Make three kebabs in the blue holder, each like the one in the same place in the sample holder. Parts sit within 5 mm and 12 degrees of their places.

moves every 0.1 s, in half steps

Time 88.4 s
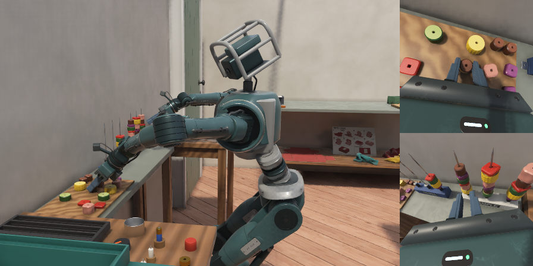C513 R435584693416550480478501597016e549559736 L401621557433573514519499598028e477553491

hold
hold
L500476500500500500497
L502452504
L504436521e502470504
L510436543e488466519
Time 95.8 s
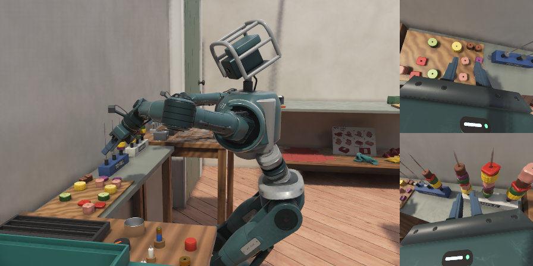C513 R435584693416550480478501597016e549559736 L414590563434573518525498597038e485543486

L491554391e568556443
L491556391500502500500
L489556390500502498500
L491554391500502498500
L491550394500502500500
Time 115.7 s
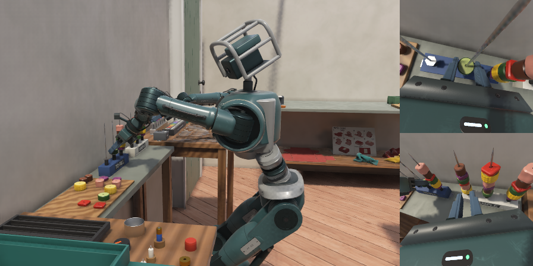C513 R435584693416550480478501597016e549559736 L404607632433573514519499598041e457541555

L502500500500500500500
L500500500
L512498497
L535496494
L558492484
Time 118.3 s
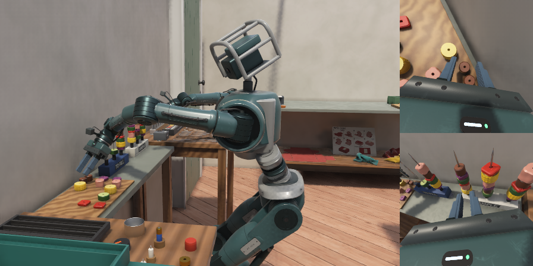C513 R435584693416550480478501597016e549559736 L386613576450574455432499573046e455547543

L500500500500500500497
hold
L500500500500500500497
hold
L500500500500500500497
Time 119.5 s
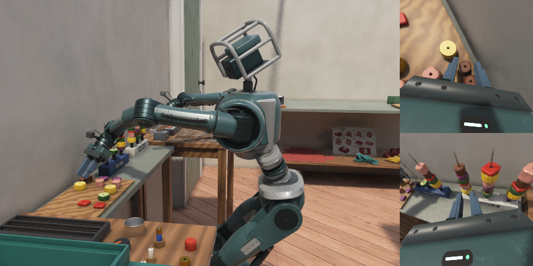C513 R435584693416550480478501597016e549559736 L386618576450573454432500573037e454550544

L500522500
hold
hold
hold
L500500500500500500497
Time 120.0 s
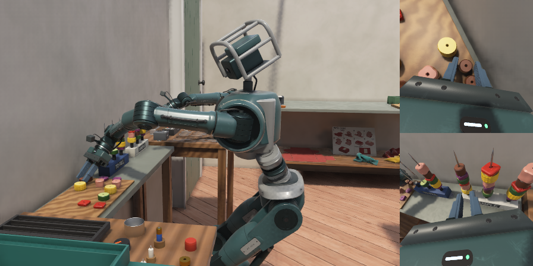C513 R435584693416550480478501597016e549559736 L386620576449573454432499573037e454551544

hold
L500500500500500500497
hold
L500500500500500500497
hold
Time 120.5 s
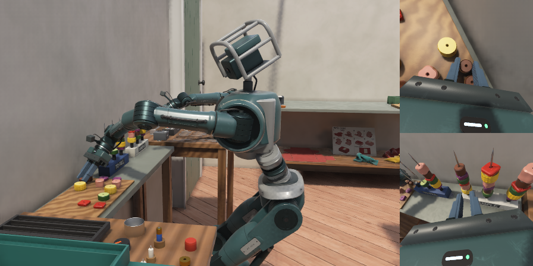C513 R435584693416550480478501597016e549559736 L386620576449573454432499573028e454551544

L500500500500500500497
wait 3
L500476500
L504452502500502500500
L515434514500508500500
L531432527500516500500e514446479
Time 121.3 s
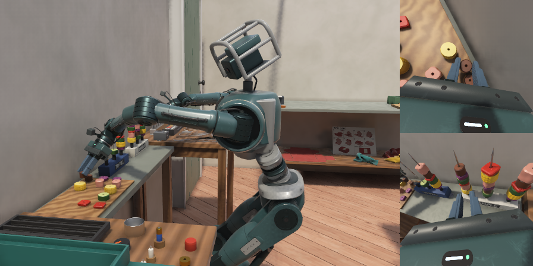C513 R435584693416550480478501597016e549559736 L387612577448573455434499575027e455546542

L552432546500528500500e516440478
L568434559500538500500e519442476
L571434570500542500500e520448482
L566432577500544500500e519452494
L555428586500544500500e518456504
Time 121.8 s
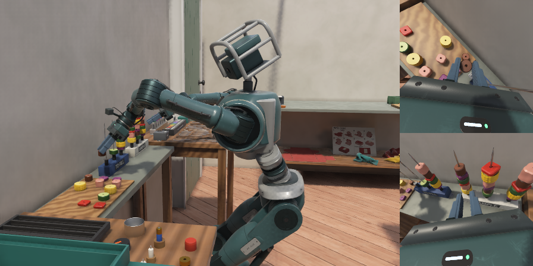C513 R435584693416550480478501597016e549559736 L403594592436573474462499592027e460532538

L545424591500544498500e517460514
L532424596500544498500
L524424599500544500500
L520426595500540500500
L518428592500538500500
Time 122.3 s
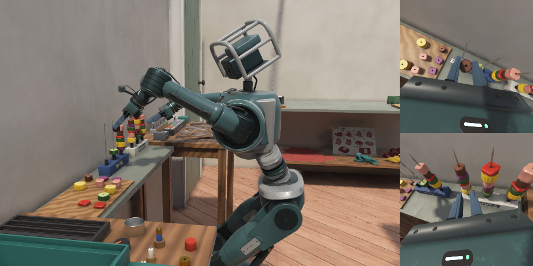C513 R435584693416550480478501597016e549559736 L412574617432573500500499600027e463524543

L515442572500532500500
L509460551502524500500
L507476533502514500500
L504486521500508500500
L501492510
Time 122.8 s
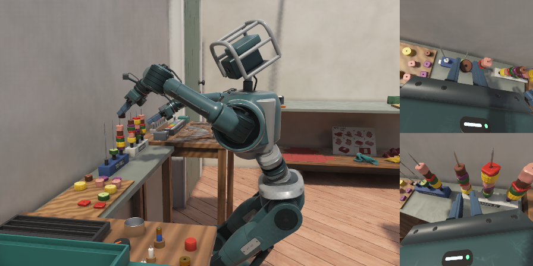C513 R435584693416550480478501597016e549559736 L415564630433573513519499598027e464522548

hold
hold
hold
hold
L486502501
L472504503
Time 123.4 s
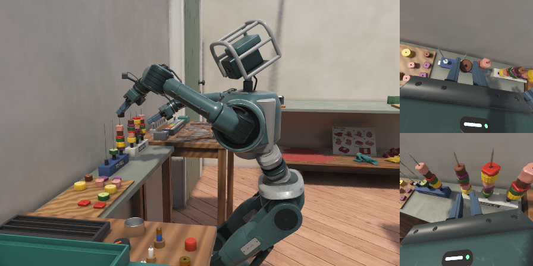C513 R435584693416550480478501597016e549559736 L413564630433573514519499598027e464522549

L459506506
L457504508
L463504506
L475504505
L486506503
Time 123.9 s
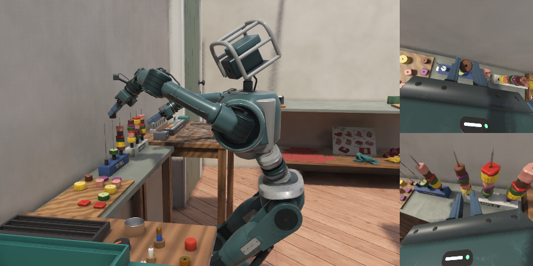C513 R435584693416550480478501597016e549559736 L404566632433573513519499598027e463525552

L494510501
L498516500e500500498
L500524500
L500540498
L500562498
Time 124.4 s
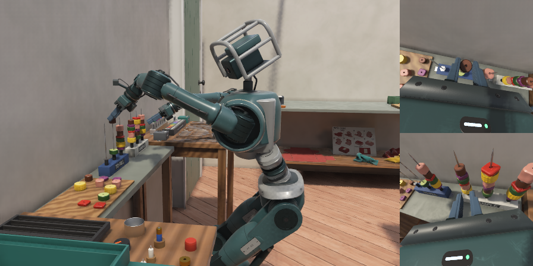C513 R435584693416550480478501597016e549559736 L404573632433573513519499598027e462527552

L500584500
L500596500500500502500
L500600500
L500590500
L500568500
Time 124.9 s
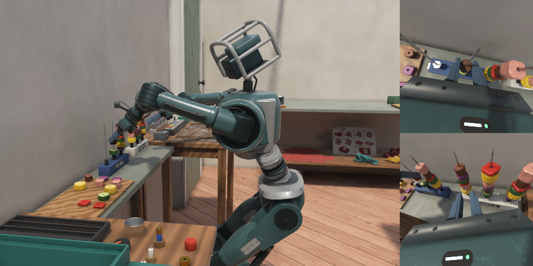C513 R435584693416550480478501597016e549559736 L404596632433573514519499598027e458537553

L500544500
L500518500
hold
hold
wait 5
L500498500500500500510
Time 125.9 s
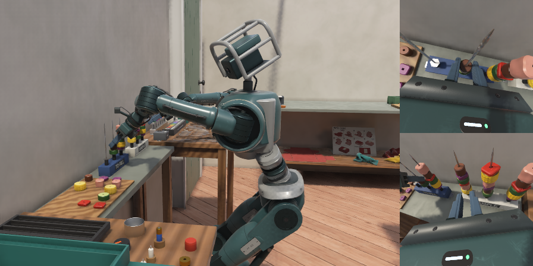C513 R435584693416550480478501597016e549559736 L404600632433573514519499598027e457540553

hold
L500500500
Le502494502
L512500497
L537494494
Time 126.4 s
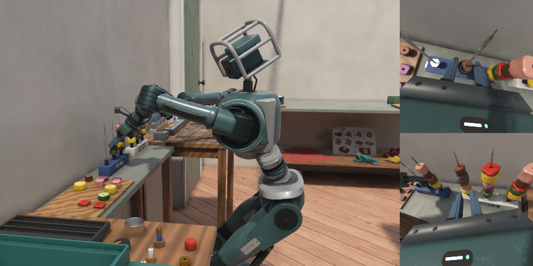C513 R435584693416550480478501597016e549559736 L405600632433573514519499598037e457539553

L558494484
L567496471
L558508448500496500500
L533522419500490500500e504492442
L509532396500486500500e506498426
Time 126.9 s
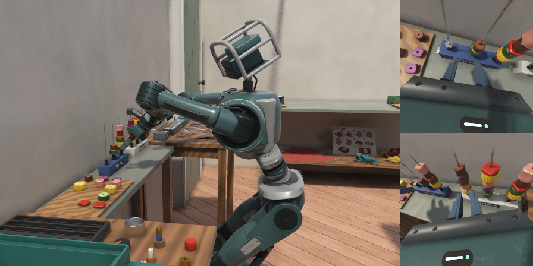C513 R435584693416550480478501597016e549559736 L418601621432572512516499599037e458535543

L498540383500484498500e507510414
L495542379500484498500e509516410
L494540383498486498500e515518413
L497534399498488500500e516518425
L498526421500490500500e516514441
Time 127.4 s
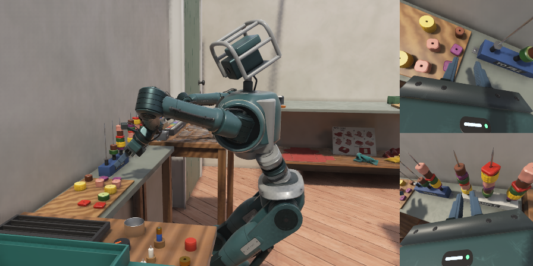C513 R435584693416550480478501597016e549559736 L417611591432573503504499600037e461539521

L497516447500494500500
L498510466500496500500
L498506482
hold
hold
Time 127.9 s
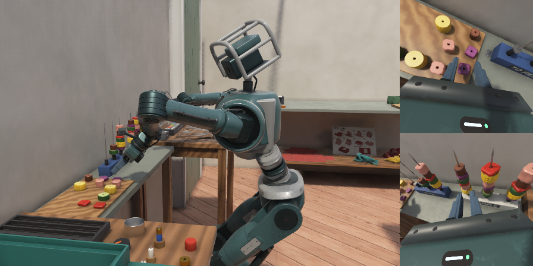C513 R435584693416550480478501597016e549559736 L417613583432573501501498600037e463540515

L500500500
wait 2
L502520500498500498500
L502538500
L500544500
L500536500
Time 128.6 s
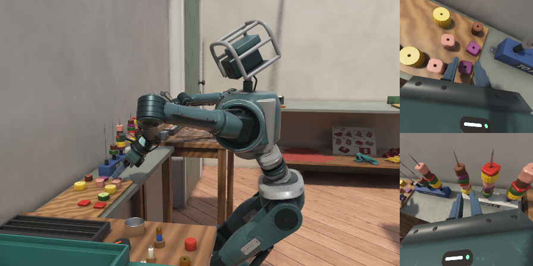C513 R435584693416550480478501597016e549559736 L417619583432574501501499600037e462544516

L500524500
hold
hold
hold
L500500500500502500497
hold
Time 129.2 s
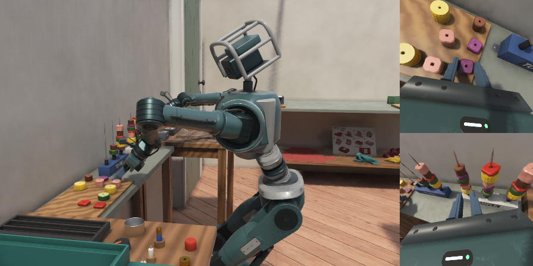C513 R435584693416550480478501597016e549559736 L417622583432574501501499600034e461546516

hold
L500498500500500500497
Le499494506
L500500500500500500497
hold
